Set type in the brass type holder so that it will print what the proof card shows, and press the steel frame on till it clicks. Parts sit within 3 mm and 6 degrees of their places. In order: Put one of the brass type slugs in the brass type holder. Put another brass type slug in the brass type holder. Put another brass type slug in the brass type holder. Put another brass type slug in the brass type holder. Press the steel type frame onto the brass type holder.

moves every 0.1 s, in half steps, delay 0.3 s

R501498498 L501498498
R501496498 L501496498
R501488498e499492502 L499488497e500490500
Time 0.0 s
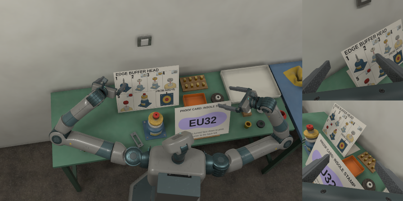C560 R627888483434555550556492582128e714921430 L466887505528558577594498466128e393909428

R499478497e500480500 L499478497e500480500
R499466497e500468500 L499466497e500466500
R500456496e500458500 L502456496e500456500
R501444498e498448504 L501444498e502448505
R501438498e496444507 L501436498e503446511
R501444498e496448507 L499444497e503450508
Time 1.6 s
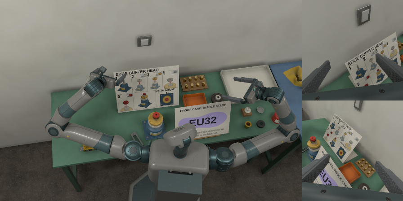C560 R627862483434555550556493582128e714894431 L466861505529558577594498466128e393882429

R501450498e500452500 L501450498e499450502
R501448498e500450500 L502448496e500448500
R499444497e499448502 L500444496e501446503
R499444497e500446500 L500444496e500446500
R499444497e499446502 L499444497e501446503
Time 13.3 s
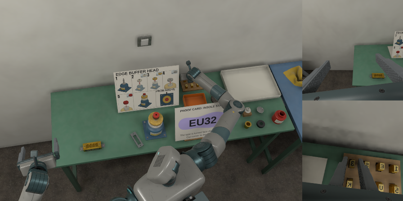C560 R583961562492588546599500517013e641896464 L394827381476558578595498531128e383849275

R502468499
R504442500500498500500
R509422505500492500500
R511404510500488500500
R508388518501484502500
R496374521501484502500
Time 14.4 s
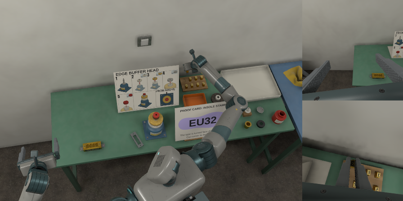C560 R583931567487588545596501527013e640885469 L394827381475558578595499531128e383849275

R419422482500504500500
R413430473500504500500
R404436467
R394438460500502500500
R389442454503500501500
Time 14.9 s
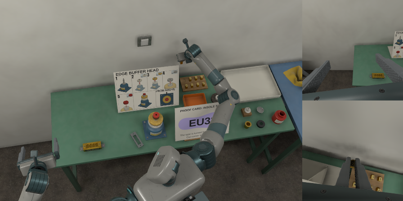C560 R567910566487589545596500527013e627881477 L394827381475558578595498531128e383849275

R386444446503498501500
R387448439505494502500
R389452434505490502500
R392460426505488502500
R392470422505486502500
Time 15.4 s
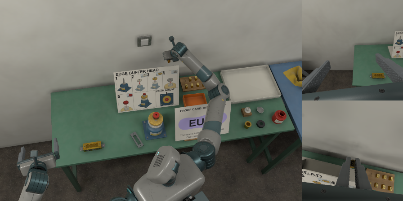C560 R544898557487588546596500527013e612878483 L393827381475558578595498531128e383849275

R394484416503484503500
R396498411503484503500e450494510
R399510408501484502500e456486509
R402520406500486500500
R406528404498488501500e446496507
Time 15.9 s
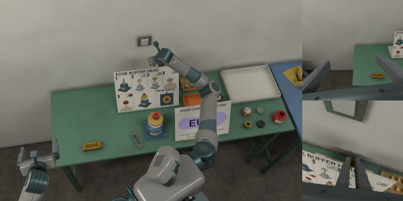C560 R520892541482586548593500536013e600878486 L393827381476558578595498531128e383849275

R408534403498488501500e439496506
R410536403496490500500e436496505
R413538401496492500500e434492504
R415538400496492500500e426496501
R417538399497494499500e423488500
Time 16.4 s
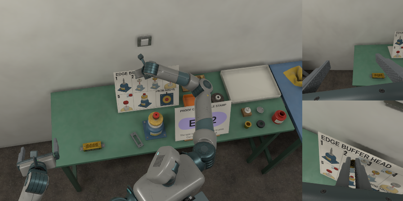C560 R498897521477585547590500544013e589876487 L393827381476558578595498531128e383849275

R419540398496496500500e420488497
R419540398497498499500e413494493
R421542398496500500500e410488490
R424544396e403492485
R427544397497504499500e401488481
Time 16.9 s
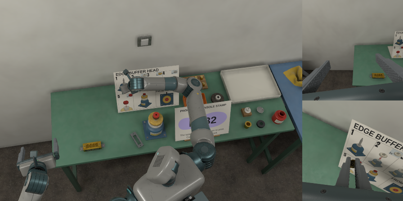C560 R479906500476587544588500548013e572874487 L393827381476558578595498531128e383849275

R429548396497504499500e399492476
R431550397497506499500e396488470
R433552396497508499500e394488465
R435552395497510499500e393496458
R437554395496512500500e393494452
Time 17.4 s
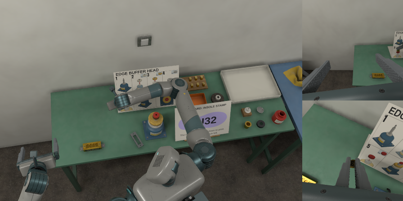C560 R462916477478588542589500546013e551872483 L393827381476558578595498531128e383848275

R439554394498514501500e394504445
R441554395498514501500e391512435
R441556393498516501500e393506430
R443556394498516501500e395506423
R447556397500518500500
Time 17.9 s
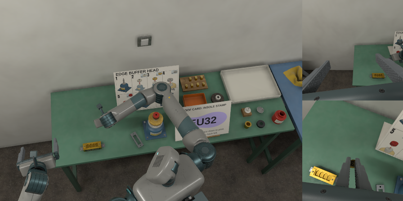C560 R447928455482589543592500538013e527871472 L393827381476558578595498531128e383848275

R451554401501520502500
R458548412501520502500
R467538427503516503500
R480524450503512503500
R491512471
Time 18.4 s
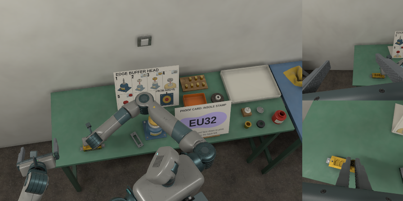C560 R434941433489589544597500525013e506876455 L393828381476558578595498531128e383849276

hold
hold
R503498501
hold
hold
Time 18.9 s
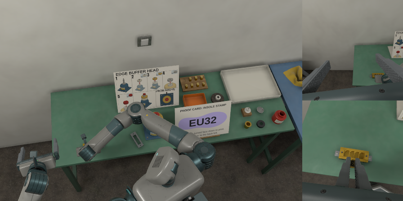C560 R430946424491588547598500518013e501879448 L393827381476558578595498531128e383848276

hold
R505498502
hold
hold
hold
hold
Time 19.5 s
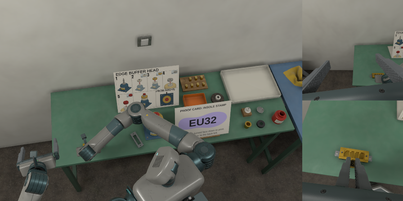C560 R430946425491588547598500518013e501879448 L393827381476558578595498531128e383848276

R496502524499502498500
R488510547
R485524555
R489536543
R496542524
R498538510
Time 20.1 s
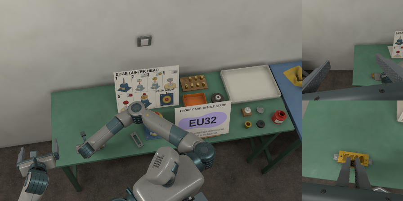C560 R429948431493588546599499517013e502879450 L393827381476558578595498531128e383848276

R501524502
hold
hold
hold
hold
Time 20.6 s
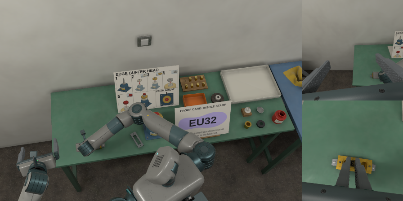C560 R428955434492588546598500517013e503883450 L393827381476558578595498531128e383848276

R504500500
R504502500
R504506500
R504508500
R504510500
R504512498
R504512500
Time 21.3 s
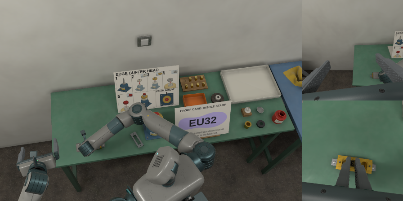C560 R428956434492588546598500517013e503884450 L393827381476558578595498531128e383848276

R504510500
R504506500498500501500
hold
hold
hold
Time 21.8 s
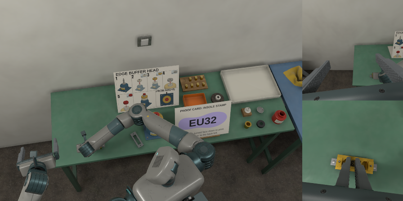C560 R428959434492588546598500517013e504885449 L393828381476558578595498531128e383848276

hold
R502498499500500500500
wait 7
R502498499500500500513
hold
hold
hold
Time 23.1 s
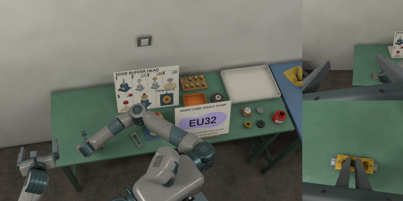C560 R428959434492588546598500517013e504885449 L393827381476558578595498531128e383849276

R504492500
R504470500
R505442502501500497506
R507408506502500499500
R511384515
R516372530504500500500e509404529
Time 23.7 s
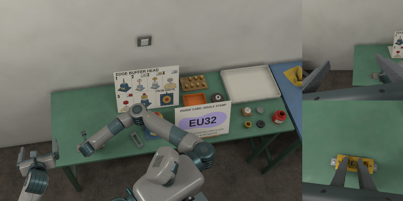C560 R428956434492588546598500517026e504883450 L393828381476558578595498531128e383849276

R523372547506500499500e515388533
R532376560506500499500e528376538 Le500502500
R537384573506502499500e541384541
R542394584505502502500e554402546
R548404592505502502500
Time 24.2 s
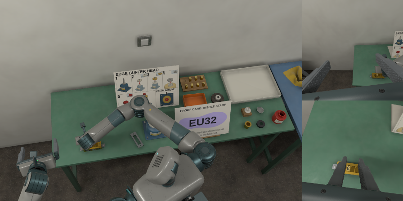C560 R430932440492587548598500518032e507863457 L393827381476558578595498531128e383849276

R552414600504500500500
R554420605504500500500
R556428609504500500500
R558434610504500500500
R561438611504500500500
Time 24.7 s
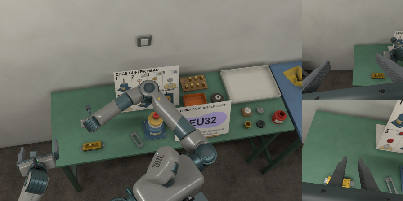C560 R440910459491585552598500517032e521846468 L393827381476558578595498531128e383849276

R566444611504500500500
R573448612504500500500
R578454610504502500500
R584458607504502500500
R587462605e598484528
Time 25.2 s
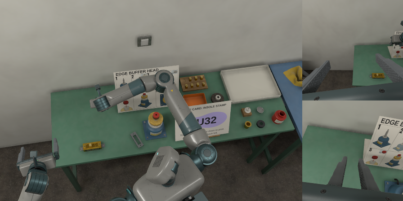C560 R452897483491584554598500518032e541839478 L393827381476558578595498531128e383849275

R593466603503500501500
R596472599503500501500
R599476598
R602482594
R606486593
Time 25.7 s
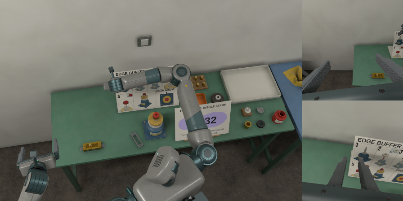C560 R470889507491582556599499517032e563836484 L393827381476558578595498531128e383849275

R608490589
R612496588
R615500584
R618504581500500500500
R618508576
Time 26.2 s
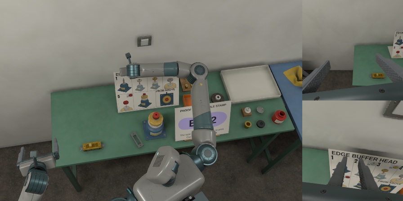C560 R493886527491582557599500517032e586839486 L393827381476558578595498531128e383849275

R620514571497500499500
R621518568
R623522563497500499500
R624526560497500499500
R626530555496500500500e580522477
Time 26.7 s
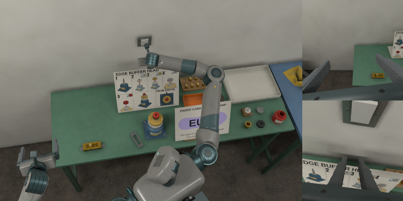C560 R518888544491583556598499517032e608844484 L393827381476558578595498531128e383849275

R626536550e580518473
R626542546496502500500
R625544538
R627550533495500498500
R627554528495500498500
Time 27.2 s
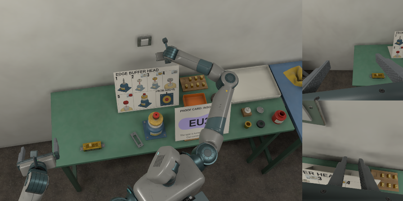C560 R544895557491584553598500517032e626849479 L394827381476558578595498531128e383849275

R623558525495500498500
R622564522493500499500
R617570520
R612578520493500499500
R604588517493500499500
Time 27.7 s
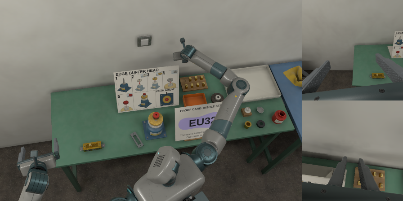C560 R571906564492586550599499517032e640855472 L394827381476558578595498531128e383849275

R597596515493500499500e522522486
R585608512495500498500e515524489
R572614509495502498500e505524496
R553618507495502498500
R537612503496500500500
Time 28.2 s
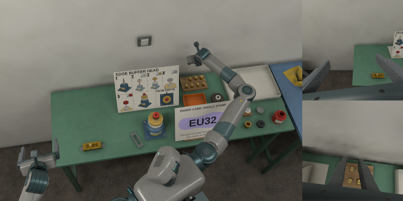C560 R594925568492589545598500518032e647861467 L394827381476558578595498531128e383849275

R521596502
R510574498
R504542498
hold
R501502497
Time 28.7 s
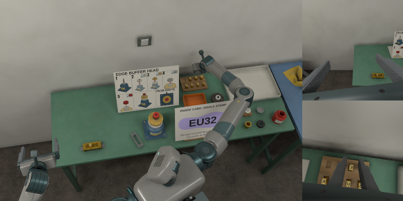C560 R604950569493591541598500517032e646867468 L394827381476558578595498531128e383849275

hold
hold
hold
hold
R498496496
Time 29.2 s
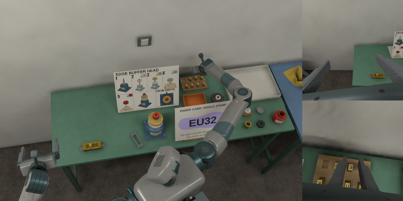C560 R604954569493591542598500517032e645868468 L394827381476558578595498531128e383849275

hold
hold
R499498498
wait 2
R499516498
R497534499
R497540499
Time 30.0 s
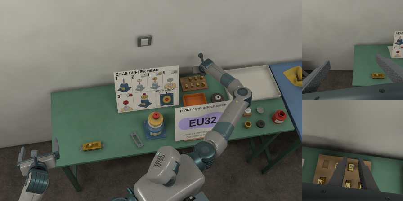C560 R604954569493591542598500517032e645868468 L394827381476558578595498531128e383849275

R499534498500502500496
R501520497
R501510497
R501502497
hold
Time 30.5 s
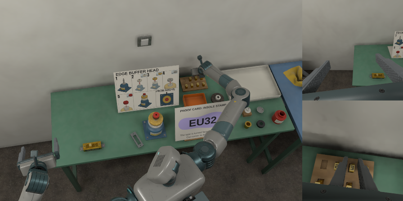C560 R603961569493591542599500517028e643871469 L394827381476558578595498531128e383849275

hold
R499498498500500500480
hold
hold
hold
R501486497
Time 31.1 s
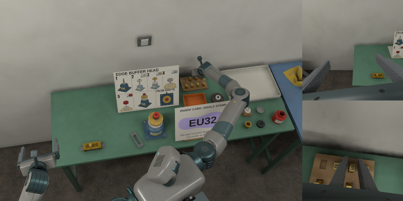C560 R603961569493591542599500516013e643871469 L394827381476558578595498531128e383849275

R501468497
R501436497
R498406496
R492382493503500501500
R480370485505500502500e526458484
R471366476507500501500
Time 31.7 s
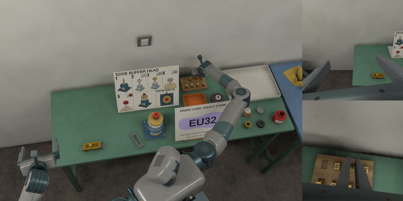C560 R603955569493591542599500516013e646868468 L394827381476558578595498531128e383849275

R459368468507498501500
R449376460507500501500
R438384451507500501500
R429392444507500501500
R422400439507500501500
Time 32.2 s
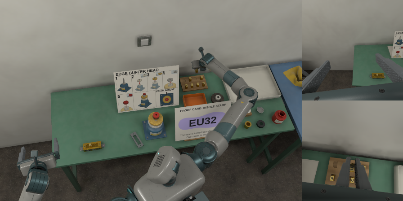C560 R598928565493589546599500517013e651860464 L394827381475558578595498531128e383849275

R418410436507500501500
R418422436505500502500
R418432436505500502500e477478517
R418438436e475472518
R414442431504498500500e467476524
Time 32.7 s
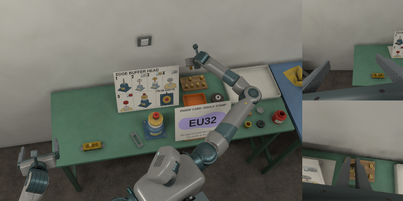C560 R582906553492586551599499516013e651856464 L394827381476558578595498531128e383849275

R407444426504498500500e460474527
R400448420 Le499500503
R397452417503500501500
R396458415503500501500
R395464414503500501500
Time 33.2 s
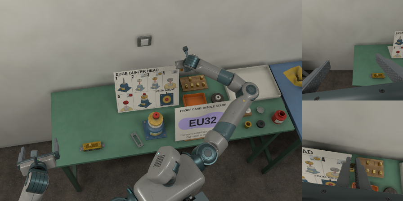C560 R563893539491583554599499517013e644851469 L394827381476558578595498531128e383849276

R395470414503500501500
R393474414503500501500
R392482413
R392486413e385468537
R392492411e379468533
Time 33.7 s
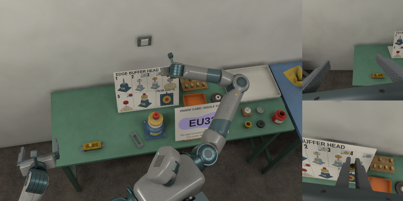C560 R540885521491582556599500517013e627844477 L394827381476558578595498531128e383849275

R393496410e374468526
R393502410e367472521
R394506412e366462510
R394512412498500501500e364454500
R394516412496500500500e363458494
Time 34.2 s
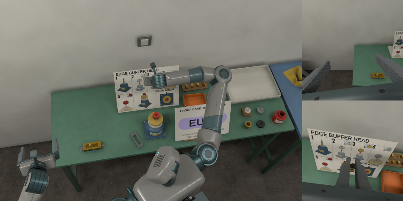C560 R516883502491582557599500517013e601837484 L393827381475558578595498531128e383849275

R394520412e365450482
R395526414496498500500e365464478
R398532415496498500500e365482473
R399538414e368506474
R400544416494500501500e368518470
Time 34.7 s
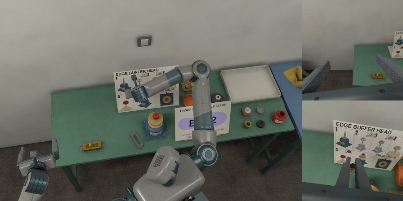C560 R492887484491583556599499516013e571827483 L393828381476558578595498531128e383849275

R403548417494500501500
R404554418494500501500
R406562419494498501500
R409568420494498501500
R413576423494500501500
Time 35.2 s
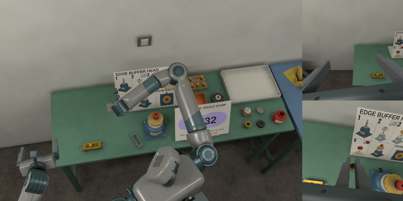C560 R469896466492585552599499516013e542830476 L393827381476558578595498531128e383849276

R417584428494500501500
R422592434492500501500
R431602439491498500500
R441610448491498500500e435576459
R454620457491498500500e446582463
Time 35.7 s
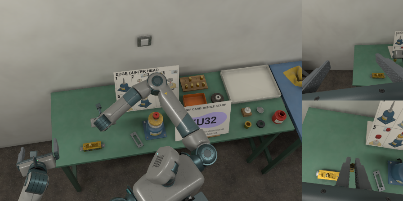C560 R449912449493587548599499516013e519842466 L393828381476558578595498531128e383849276

R465626467492500501500e461586472
R477622478e475596478
R488610488e486592484
R498590495498498501500e493572490
R502568499
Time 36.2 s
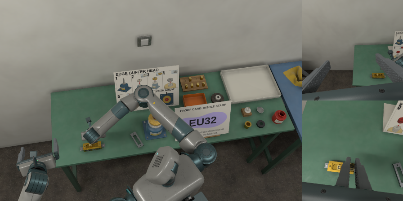C560 R437938439494590543599499516013e508860459 L393827381476558578595498531128e383848276

R504542498
R504520498
hold
hold
hold
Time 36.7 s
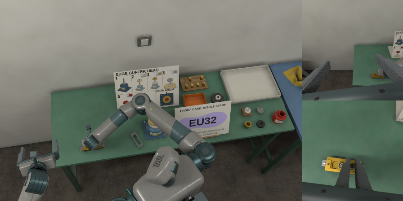C560 R436955438493591542599499517013e508871457 L393828381476558578595498531128e383849276

R503498501
hold
R505498502
R505498502
hold
hold
